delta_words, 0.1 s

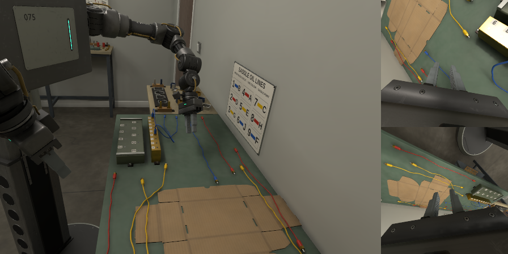R -233 307 399, 26 91 32, -78 0 63, 26. L 43 461 906, 11 82 -56, -57 52 64, 27. Base. Camera 1496, 4 44 90, 100 -9 0

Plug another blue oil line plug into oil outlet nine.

R right 0 L right 24 down 10 near 30 tipnear 1 ccw 17 tipleft 11 B500500500
